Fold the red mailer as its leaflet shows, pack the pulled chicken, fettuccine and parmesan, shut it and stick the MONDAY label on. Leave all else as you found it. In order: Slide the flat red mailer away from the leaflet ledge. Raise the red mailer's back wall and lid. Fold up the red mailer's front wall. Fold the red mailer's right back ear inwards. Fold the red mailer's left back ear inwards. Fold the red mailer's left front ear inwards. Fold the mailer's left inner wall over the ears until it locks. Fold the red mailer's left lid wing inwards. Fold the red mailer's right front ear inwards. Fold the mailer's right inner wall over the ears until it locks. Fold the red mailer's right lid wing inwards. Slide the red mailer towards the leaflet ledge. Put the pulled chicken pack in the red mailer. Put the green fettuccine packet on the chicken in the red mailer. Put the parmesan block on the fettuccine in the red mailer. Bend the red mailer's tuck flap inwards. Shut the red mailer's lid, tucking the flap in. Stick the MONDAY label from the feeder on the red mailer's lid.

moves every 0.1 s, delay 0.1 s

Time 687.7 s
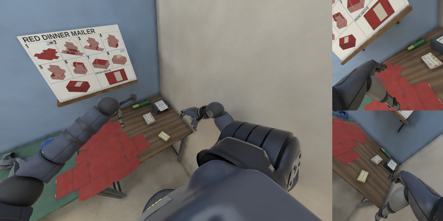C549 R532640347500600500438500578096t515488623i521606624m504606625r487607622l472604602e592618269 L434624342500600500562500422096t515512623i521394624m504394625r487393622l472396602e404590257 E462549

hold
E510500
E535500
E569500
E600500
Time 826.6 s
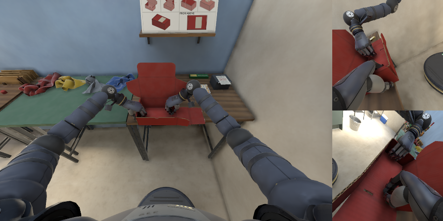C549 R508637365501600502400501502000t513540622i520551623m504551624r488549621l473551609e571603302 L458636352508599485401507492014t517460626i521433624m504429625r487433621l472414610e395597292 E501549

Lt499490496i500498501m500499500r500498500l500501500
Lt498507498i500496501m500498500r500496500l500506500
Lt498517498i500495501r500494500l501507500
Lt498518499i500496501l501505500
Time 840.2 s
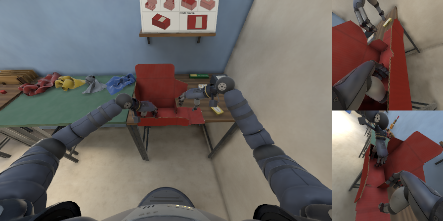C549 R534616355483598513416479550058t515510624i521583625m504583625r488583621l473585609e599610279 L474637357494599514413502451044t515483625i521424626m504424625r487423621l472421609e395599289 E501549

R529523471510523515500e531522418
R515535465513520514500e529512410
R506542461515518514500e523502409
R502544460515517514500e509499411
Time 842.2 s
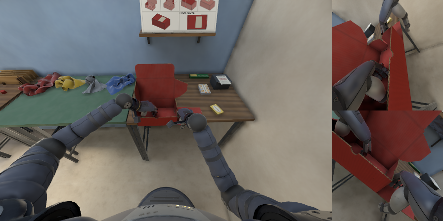C549 R518632346499600507494493600058t515510624i521583625m504583625r488583621l473585609e562632265 L474637357494599514413501451044t515483625i521422625m504424625r487423621l472421609e396599289 E501549

R492496504490507498500i501501501e495489528
Li500495501
hold
hold
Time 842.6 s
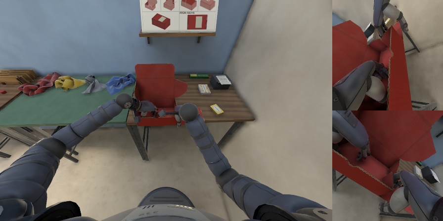C549 R516631346500600501498499600059t515510624i522584626m504583625r488583621l473585609e560629272 L474636357494599514413501451045t515483625i521423625m504424625r487423621l472421609e396599289 E501549

Ri500499500
Lt503495499
Ri499499499
R501502502
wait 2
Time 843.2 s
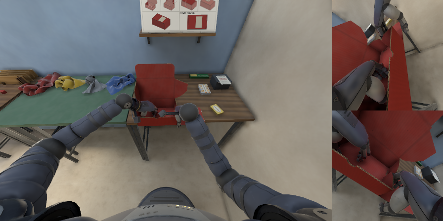C549 R517631346500600501498499600058t515510624i521583625m504583625r488583621l473585609e560629272 L474637357495599514413502451045t515484624i521423625m504424625r487423621l472421609e396599289 E501549

Rt500501500i500498500m500499500r500499500l500499500 Lt503494500
R497502503t500509500i500490500m500491500r500491500l500490500e502498503
R494502503t500512500i500488500m500488500r500488500l500487500e503497505
R491502502t500511500i501488500m500488500r500488500l500488500e502497507 Li500495500
R488503502t500510500i501489500m500488500r500489500l500488500e500497507 Lt503493500
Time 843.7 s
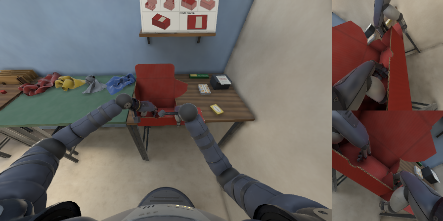C549 R514631346500600501498499600036t515521625i521572625m504572625r488572621l473572609e561628273 L474637357494599514413502451045t515484624i521423625m504424625r487423621l472421609e396599289 E501549

R486504502t500510500i500489500m500488500r500489500l500489500e499496507
R486503503t500511500i500494500m500495500r500496500l500495500e499496507 Lt503493501
R488503503t500504500i500504500m500495500r500495500l500497500e500496507
R490503503t500504500e501496507
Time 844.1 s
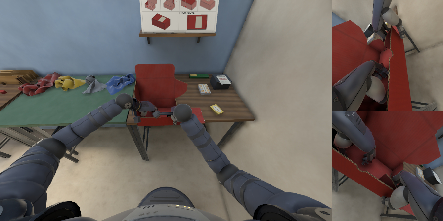C549 R510632346501600501498499600018t515531625i521565626m504562625r488563621l473563609e561627276 L474637357494599514413501451045t515483624i521423625m504424625r487423621l472421609e396599290 E501549

R492502504t501510497i500491498m500497499r500494500l500496500e502496508
R493502504t503520493i500481496m500496498e502495508 Li501496501
R494502504t505527488i499479494m500495497e502495507
R495501504t506523490i499489496e503495506
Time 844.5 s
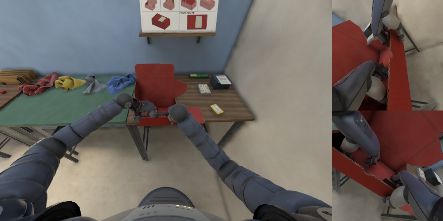C549 R506632346501600501498499600005t513537623i521557624m504557624r488557621l473559609e562625279 L474636357493599514413501451045t515483625i521422625m504424625r487423621l472421609e396599290 E501549

R496500502t505518493i500493498m500497499r500498500l500498500e504496506 Lt503494499i501498501
R496500501t505515495i500493498m500498500e505496506
R496500501t505512496i500493498e505496506
R496500500t505509497i500495498e505496505
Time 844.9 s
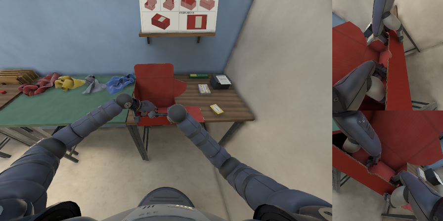C549 R506632345501600501498499600003t513539622i521558624m504557624r488556622l473557609e564623281 L473636357494599514413502451045t515484625i521423626m504424625r487423621l472421609e395599289 E501549

R496501499t505505498i500497499m500499499e505495505
Rt505502500i500499500m500499500e504495505 Lt504493499
Rt504499501 Li501497500
R497501501499500500500i500497499m500498499 Lt504492499
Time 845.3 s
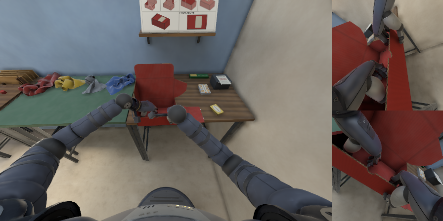C549 R505632344501600501498499600005t516539623i521560625m504558625r488556622l473557609e566622282 L474637357494599514413502451046t515484624i521423626m504424625r487423621l472421609e395599289 E501549

Rt500501500i500495499m500496499l500498500
Rt499500500i500497500m500497499
Ri500498500m500498499l500499500 Li501499501
Ri500500499m500500499r500499500l500501500e504497503 Lt503492500
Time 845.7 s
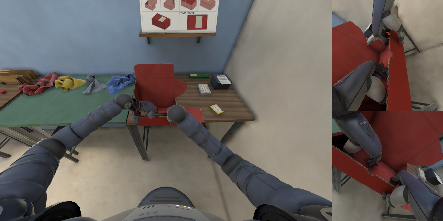C549 R505632344501600501498499600006t517538624i521559626m503558625r488556622l473556609e566622283 L474637357494599514413502451045t515484624i521422625m504424625r487423621l472421609e395599289 E501549

R499502502t501499500i500501499m500501500r500501500l500502500
R500502504t501498500i500502500m500502500r500502500l500504500e507494506
R500501506t501496500i500503500m500504500r500504500l500505500e507494507 Li500499500
R501501507t500495500i500504500m500505500r500505500l500505500e505495506
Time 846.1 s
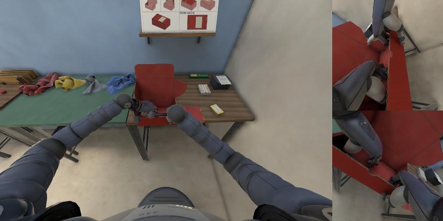C549 R505632345501600501498499600011t517535624i521562625m503560625r488558622l473560609e569620285 L474637357494599514413502451045t515483624i521422626m504424625r487423621l472421609e396599289 E501549

R501502507t499487501i500513500m500512501r500515500l500511500 Li501500500
R502501507t498485501i500517500m500514501r500513500l500516500 Li501501500
R503501507i500516499r500510500l500514500 Lt503492500
R511502506t499493500i500510499r500506500
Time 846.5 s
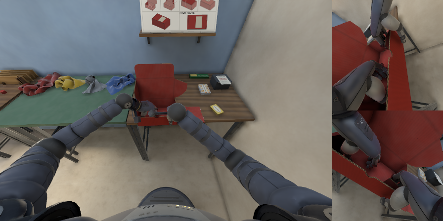C549 R506632347501600501498499600042t516521625i521580625m503575626r488573622l473576609e570619286 L474637357494599514413502451045t515483624i521422625m504424625r487423621l472421609e396599289 E501549

R518502505i500501500m501501500
R523501505i500495501 Li500502501
R525501504501500500500
R530499500507500500500
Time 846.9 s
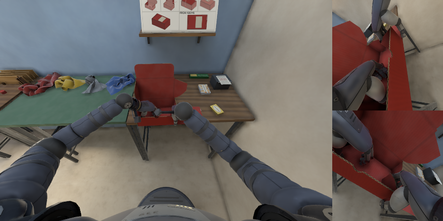C549 R515632348501600501498499600045t515518624i521579625m504576626r488577622l473578609e577619284 L474637357494599514413502451045t515484625i521423626m504424625r487423621l472421609e396599289 E501549

R534497496512500500500i500497500e533506472 Li500502500
R530496495511500500500
R521498497508500500500
R510499500504500500500 Li501502500
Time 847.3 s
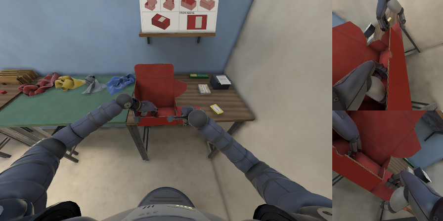C549 R527630346500599517498483599044t515518624i521576626m504576626r488577622l473578609e588620274 L474637357494599514413502451045t515484625i520423626m504424625r487423621l472421609e395599289 E501549

Lt504491499
R500502503500500500500
hold
hold
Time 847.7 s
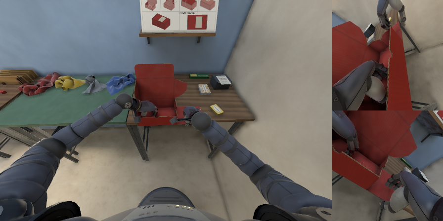C549 R528630346500598518498482598044t515518624i521576626m504576626r488577622l473578609e590620273 L474637357494599514413502451045t515484624i521423626m504424625r487423621l472421609e396599289 E501549

Lt503491499i501503500
R499501503e488510493
Re476519485 Lt503490499
Re469522481
Re467520481
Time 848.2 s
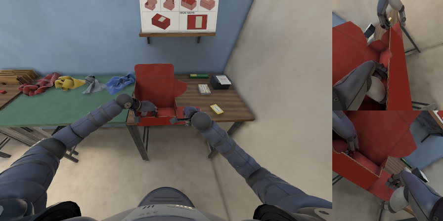C549 R528630346500598518498482598044t515518624i521576626m504576626r488577622l473578609e582626268 L474637357494599514413502451045t515484624i521423625m504424625r487423621l472421609e396599289 E501549

Re465518481
Re473512486
hold
Li500504499
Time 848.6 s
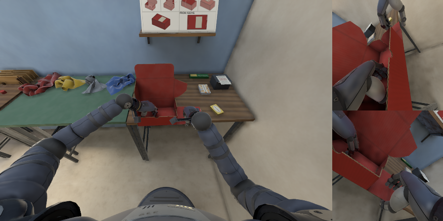C549 R528630346500598518498482598044t515518624i521576626m504576626r488577622l473578609e571631262 L474637357494599514413502451045t515484624i521422626m504424625r487423621l472421609e396599289 E501549

Lt503490499
Li500504500
Rt500499500i500501500m500501500r500501499l500502500 Lt503489500i501505500
R504501503503500500500t500490500i500510500m500510500r500510499l500510500 L499516500
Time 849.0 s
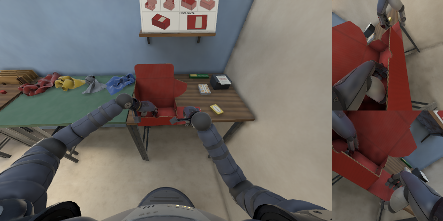C549 R528630346500598518498482598044t515517624i521576626m504576626r488577622l473578609e571631262 L474637357494599514413501451045t515484624i521423625m504424625r487423621l472421609e396599289 E501549

R511501504507499500500t500488500i500512500m500512500r500512500
R522501505513499501500
R532500506519499501500
R535500506522499501500l500502500 Li500504500
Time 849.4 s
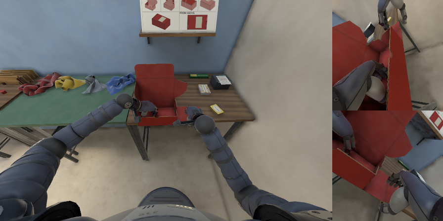C549 R534629347500595532497468595066t515506625i521588626m504588626r488588622l473588609e581632252 L474637357493599514413501451045t515483625i521423625m504424625r487423621l472421609e396599289 E501549

R534502507521499501500
R526510507516499501500 Lt504489498
R517520506509499500500
R509526506504500500500
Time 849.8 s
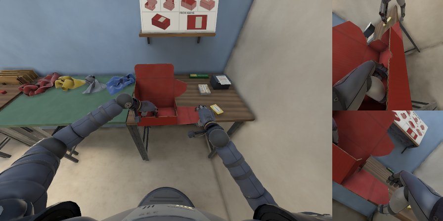C549 R547631350498583556496444583068t515505624i521588626m504588626r488589622l473589609e589630237 L474637357494599514413501451044t515483625i521424625m504424625r487423621l472421609e396599289 E501549

R504527507
R502521511
R500512516 Lt503493500
R499502517 Lt502495500
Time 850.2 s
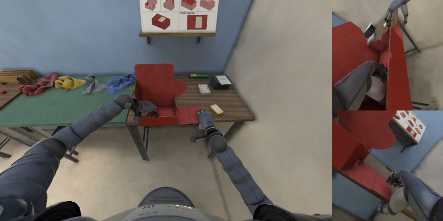C549 R549640353498582558496442581068t515505624i521588626m504588626r488589622l473589609e587631236 L474637357495599514413502451039t516478623i521425625m504424625r487423621l472421609e396599289 E501549

R499496513 Lt502497501i500502501
R500491509 Lt502499501
R499487505 Lt501500501
R498482503 Lt501501500i501501500
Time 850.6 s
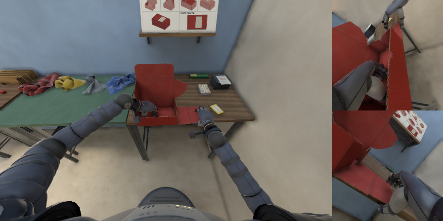C549 R548637357498582558496442582068t515505624i521588626m504588626r488589622l473589609e587631241 L474637357495599514413502451038t516478624i521425626m504424625r487423621l472421609e396599289 E501549

R498480502 Lt501502500i501500500
R497478502 Lt501502501
R495476502e505497514 Lt501503501i501499500
R492475503t500501500 Lt500504501i501498500
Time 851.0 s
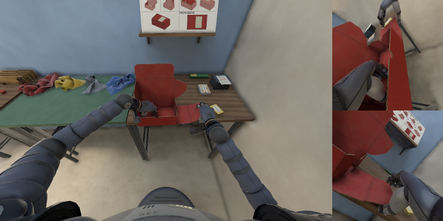C549 R547628356498582558496442582069t515505624i521588626m504588626r488589622l473589609e589629245 L474637357495599514413502451038t516478624i521426625m504424625r487423621l472421609e396599289 E501549

R489474504 Lt500505501
R485472506t500502500 Lt500506501
R482471507t500503500 Lt500507501i501497501
R479473508500501501500t500504500 Lt500508501
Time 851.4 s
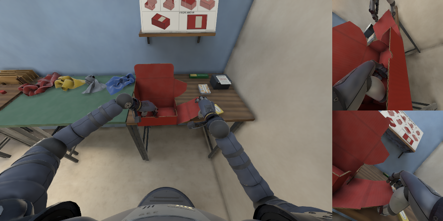C549 R543616357498582558496442581070t515503624i521588626m504588626r488589622l473589609e585629254 L474637357494599514413502451039t516478624i521425625m504424625r487423621l472421609e396599289 E501549

R476476508500502502500 Lt499509502
R474479509500504503500 Lt499509502i501496501
R472482509499504503500t501505501 Lt499510501
R470486508499505503500t501505501e475496525 Lt500511501i501496500
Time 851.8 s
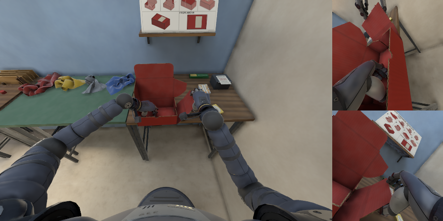C549 R533605360498581558501442581070t514504624i521589625m504588626r488589622l473589609e573630265 L474636357494599514413502451039t515479624i521425626m504424625r487423621l472421609e396599289 E501549

R470489508500505503500t502505501e486491527 Lt500512501i501496500
R475494507500504503500e493491523 Lt500512501
R482497505500503503500e494494516 Lt500513501
R490499504e496496508 Lt500514501
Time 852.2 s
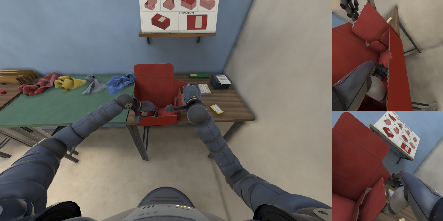C549 R522600361498581559509442581065t515508625i521588626m504588626r488589622l473589609e569627274 L474637357494599514413502451040t515479624i521424625m504424625r487423621l472421609e396599289 E501549

Rt501500500e498498503 Lt500515501
Rt501499500
Lt500516501
R499501502t501498500
Lt501517501i500496501
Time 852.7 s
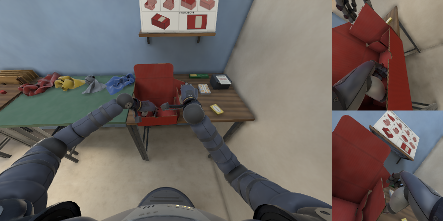C549 R520600361497581559510442581066t516507625i521588626m504588626r488589622l473589609e568626275 L475637357494599514413502451041t515480624i521424625m504424625r487423621l472421609e396599289 E501549

R498501502t500497499 Lt501517500
R497501502
Lt501518500i501495501
Rt500498500
hold
